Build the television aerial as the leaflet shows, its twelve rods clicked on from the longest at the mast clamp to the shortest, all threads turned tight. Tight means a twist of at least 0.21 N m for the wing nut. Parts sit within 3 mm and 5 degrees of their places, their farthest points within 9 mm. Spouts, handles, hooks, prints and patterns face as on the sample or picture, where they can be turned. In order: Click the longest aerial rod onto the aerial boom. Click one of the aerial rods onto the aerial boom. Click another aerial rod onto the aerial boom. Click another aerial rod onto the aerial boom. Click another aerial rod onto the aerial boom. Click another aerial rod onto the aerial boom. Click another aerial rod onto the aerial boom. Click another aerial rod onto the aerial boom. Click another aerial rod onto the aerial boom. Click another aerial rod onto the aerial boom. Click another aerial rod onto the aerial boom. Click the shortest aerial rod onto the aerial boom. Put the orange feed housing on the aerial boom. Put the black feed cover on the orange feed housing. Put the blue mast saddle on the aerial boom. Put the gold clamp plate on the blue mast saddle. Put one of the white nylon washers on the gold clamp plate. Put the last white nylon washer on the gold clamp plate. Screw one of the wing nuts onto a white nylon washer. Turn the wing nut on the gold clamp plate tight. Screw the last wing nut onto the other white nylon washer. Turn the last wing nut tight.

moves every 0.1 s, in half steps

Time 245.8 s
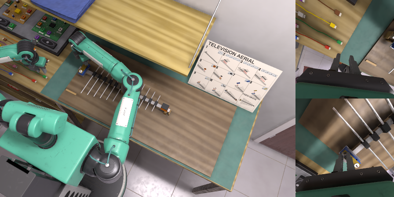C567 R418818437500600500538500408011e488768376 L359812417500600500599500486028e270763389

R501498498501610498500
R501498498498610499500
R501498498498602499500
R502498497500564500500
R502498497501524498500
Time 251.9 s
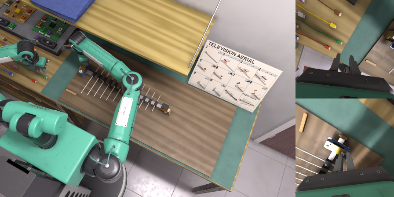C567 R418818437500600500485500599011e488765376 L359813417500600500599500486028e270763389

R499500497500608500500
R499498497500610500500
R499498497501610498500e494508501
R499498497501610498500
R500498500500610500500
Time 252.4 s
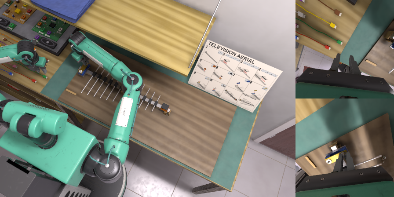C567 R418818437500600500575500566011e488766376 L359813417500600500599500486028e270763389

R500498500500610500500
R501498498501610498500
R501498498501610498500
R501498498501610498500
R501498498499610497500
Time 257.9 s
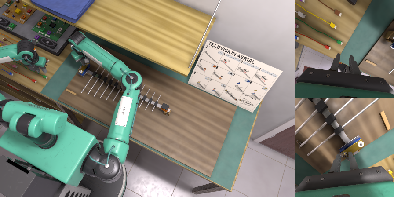C567 R418818437500600500420500440013e488763376 L359813417500600500599500486028e270763389

hold
R501498498500502500500
R501498498500516500500
R502498497500534500500e498512499
R502498497500566500500
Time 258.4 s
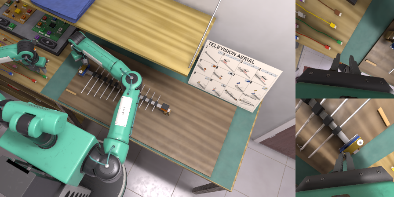C567 R418818437500600500413500450011e488764376 L359813417500600500599500486028e270763389

R502498497500594500500
R501498498500606500500
R499498497500608500500
R499498497501608498500
R501498496501610498500
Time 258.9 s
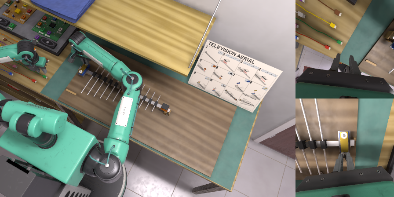C567 R418818438500600500408500540011e488765376 L359813417500600500599500486028e270762389

R499498497500610500500
R499498497500610500500
R499498497500608500500
R499498497501608498500
R499498497501610498500
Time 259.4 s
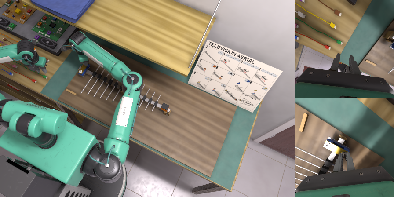C567 R418818437500600500484500599011e488765376 L359813417500600500599500486028e270762389

R499498497501610498500
R498498499500610500500
R500498500500610500500
R500498500501610498500e496512499
R500498500501608498500
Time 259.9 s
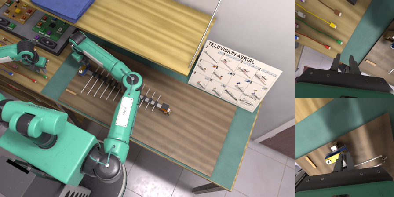C567 R418818437500600500575501566011e488766376 L359813417500600500599500486028e270762388

R500498500501608498500
R500498500501610498500
R500498500501610498500
R500498500501610498500
R501498498501610498500
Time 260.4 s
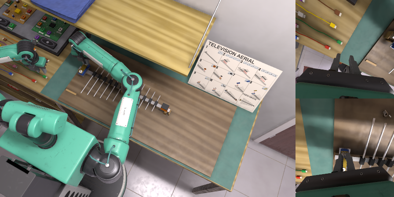C567 R418818437500600499596500472011e488767376 L359813417500600500599500486028e270763389

R501496498501610498500
R503496499501610498500
R503496499501610498500
R503496499499610497500
R503496499499608497500
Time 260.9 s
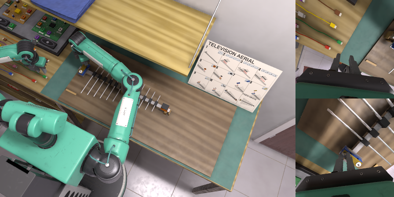C567 R417818437499600500528500404011e488768376 L359813417500600500599500486028e270763389

R504496498499608497500
R502496497501602498500
R502496497501566498500
hold
R502496497498504499500
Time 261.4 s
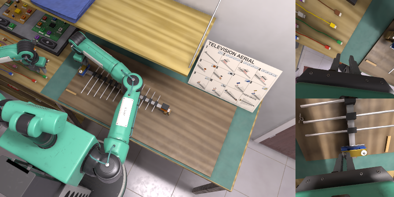C567 R418818437500600500461500408011e488768376 L359813417500600500599500486028e270762389

hold
hold
hold
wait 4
R502494497500500500529
hold
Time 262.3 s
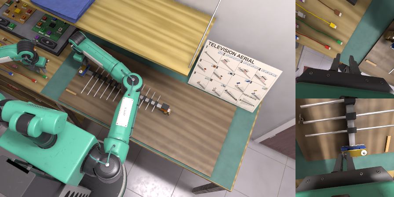C567 R418818437500600500460500408021e488768376 L359813417500600500599500486028e270762389

hold
hold
R499500497500474500500
R499500497500432500500
R501498498500400500500
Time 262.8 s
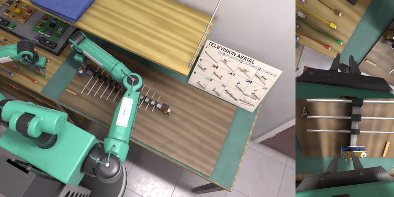C567 R418818437500600500482500402040e488768376 L359813417500600500599500486028e270762389

R502496497500390500500
R502498497500388500500
R499498497502388501500e497504501
R499498497501388503500
R502498497499388502500
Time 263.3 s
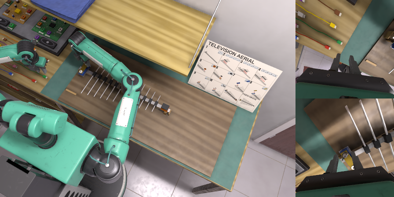C567 R418818437500600500575500434040e488767376 L359813417500600500599500486028e270763389

R502496497500388500500
R499498497502388501500
R499498497502388501500
R501498498500388500500
R501498498500388500500
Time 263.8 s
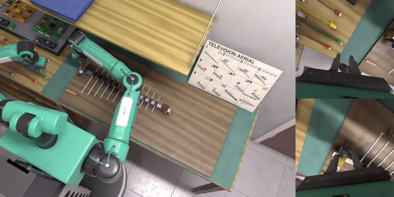C567 R418818437500600500595500530040e488766376 L359813417500600500599500486028e270763389

R501498498499388502500
R502498497499388502500
R501498496501388503500
R501498496502388501500
R501498498500388500500
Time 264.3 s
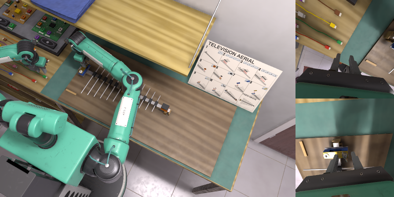C567 R418818437500600500524500597040e488765376 L359813417500600500599500486028e270763389

R501498498500388500500
R499498497499388502500
R502498497499388502500
R502496497500388500500
R501496498502388501500
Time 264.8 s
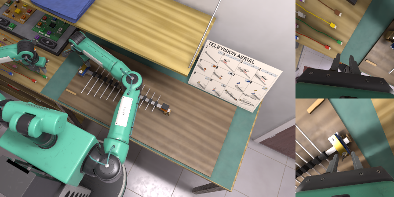C567 R418818437500600500429500570040e488764376 L359813417500600500599500486028e270763389

R499498497502388501500
R501498498500388500500
R501498498500388500500
R499498497499388502500
R501498496499388502500
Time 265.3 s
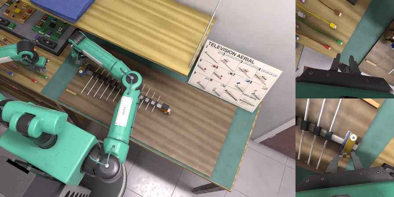C567 R418818437500600500403500475040e488764376 L359813417500600500599500486028e270763389

R502498497500414500500
R502498497500456500500
hold
hold
R499498497500502500460
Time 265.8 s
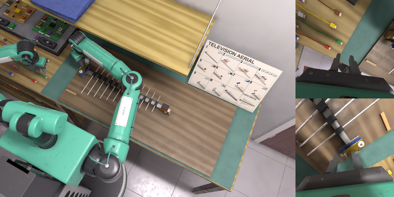C567 R418818437500600500420500439040e488764376 L359813417500600500599500486028e270763389

hold
hold
hold
hold
hold
R501498498502508501500
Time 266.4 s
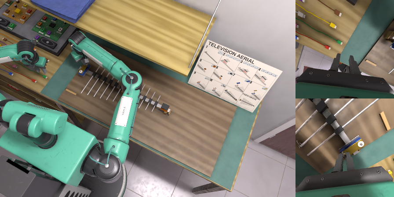C567 R418818437500600499420500440011e488764376 L359813417500600500599500486028e270763389

R501498498502522501500
R501498498500546500500
R501498498500574500500e493508503
R501498498501592498500 Le501498503
R502498497501596498500
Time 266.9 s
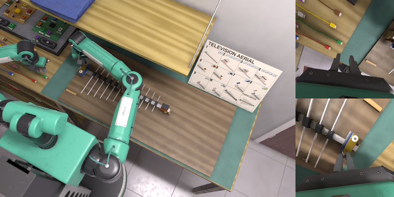C567 R418818437500600500401500486011e488764376 L359813417500600500599500486028e270763389

R501498496501596498500
R501498496500598500500e497510501
R499498497500598500500
R501498498500598500500
R501498498501598498500
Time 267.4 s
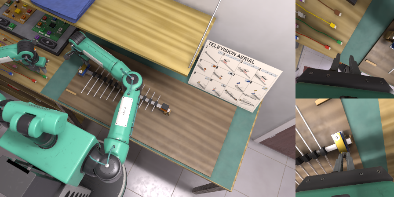C567 R418818437500600500427500568011e488765376 L359813417500600500599500486028e270763389

R501498498501598498500
R501498498501598498500
R501498498500598500500
R501498498500578500500
R501498496500542500500
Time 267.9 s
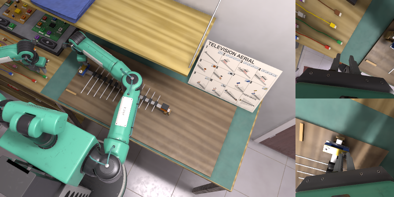C567 R418818437500600500500500600011e488765376 L359813417500600500599500486028e270763389

hold
R501498498500506500500
hold
hold
R499498497500504500529
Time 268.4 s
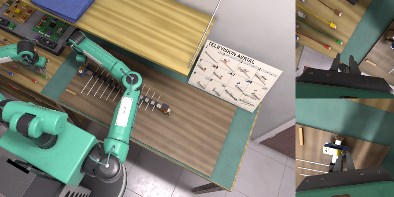C567 R418818437500600500505500600011e488765376 L359813417500600500599500486028e270763389

hold
hold
R502498497
R502492497
R502482497
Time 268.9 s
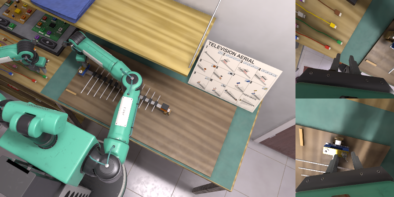C567 R418818437500600500506500600040e488765376 L359813417500600500599500486028e270763389

R505472482
R509468455
R516470426e550494488
R521478405e564504481
R525488393 L502504497
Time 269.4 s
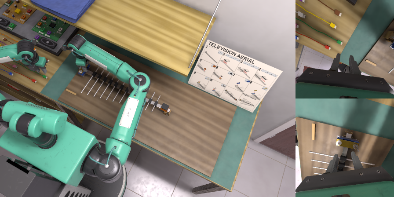C567 R421811424500600500506500600040e498762373 L359812417501600500599500486028e270763389

R524494390 L501514498
R526496392 L508526491500498500500
R527498390 L525534478500494500500
R534500390e532504485 L549530461500490500500e532500546
R539500393e557506466 L573514446500486500500e551500571
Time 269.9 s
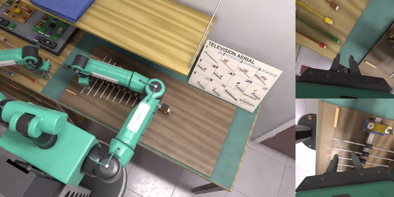C567 R428810396500600500506500600040e515763366 L364820412500600500600500490028e273764393

R547500396 L588502439500484500500e573498589
R554500399 L595498439500482500500
R560498405 L598496449500482500500
R570498412 L601498458498480499500
R581498424 L606498473498480499500
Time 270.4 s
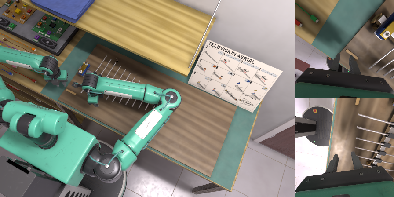C567 R443810371500600501506499600040e533764353 L389820399500600500600500507028e299764418

R592498437 L608498487501478498500e628496571
R600500452 L609498504501478498500
R603504466 L605496521500480500500
R596510476 L598496538498482499500
R582520483 L592498553499484497500
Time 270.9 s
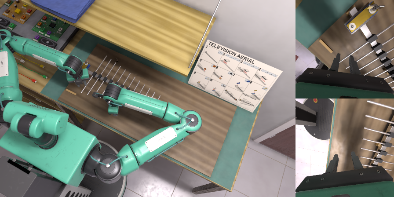C567 R468812360499600500506500600040e554766327 L417820402499600500597501525028e329764432

R558524489 L584498565501484498500
R529524493 L578498573501486498500
R509518497 L573496581501488498500e558496508
L567496587501488498500e552494506
L563496589501488498500
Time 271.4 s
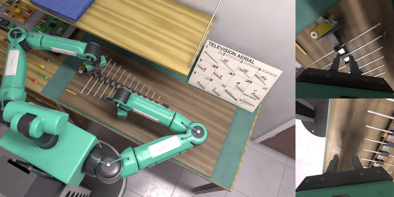C567 R477817359500600500506500600040e559770316 L438820422500600499593501538028e346763435

L561498588501488498500
L563496589501490498500
L563496589503490499500
L557500583503490499500
L550504573501490498500
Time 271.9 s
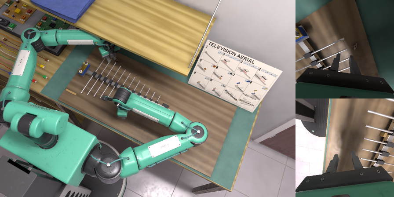C567 R477817359500600500506500600040e559770317 L455820445499600499588501547028e363764435

L533510554501494498500
L516516530
L502516511
hold
L497500501
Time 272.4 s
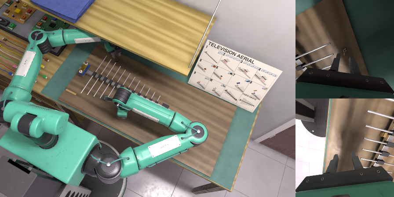C567 R477817359500600500506500600040e559770317 L460824453500600500587500549028e369766434

hold
hold
hold
L497498498500498500500
R497502501
R496502502
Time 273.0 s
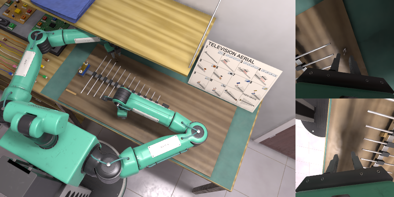C567 R477817359500600500506500600040e559770317 L460824453500600500587500550028e369766434

hold
hold
hold
L498506499
L498518499500496500500
L497536498500494500500
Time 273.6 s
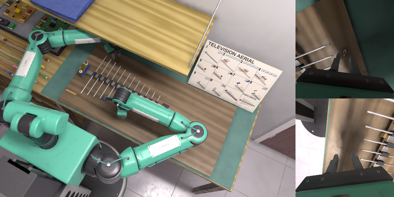C567 R476817359500600500506500600040e558770317 L460826453500600500586500552028e369767434

L498548499501492498500
L497548501
L498540499500498500500
L498526499
L499516497
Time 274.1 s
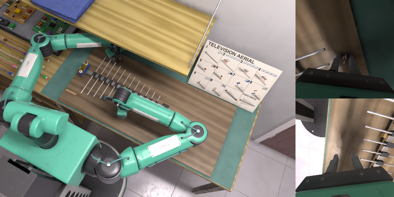C567 R477817359500600500506500600040e558770317 L460837453500600500584500554028e369772434

L498506499
hold
hold
L498498499500500500472
hold
hold
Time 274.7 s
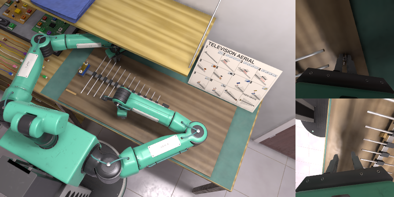C567 R477817359500600500506500600040e558770317 L460838453500600500584500554012e369773434

hold
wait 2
L498486499
L498468499
L498444496
L496424495
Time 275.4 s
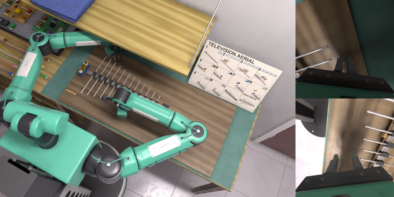C567 R477817359500600500506500600040e558770317 L460830453500600500584500554012e369770434

L487412487500506500500
L475416473500512500500
R497498498 L453446451500524500500
L434480433500534500500e432486504
L427498430500538500500
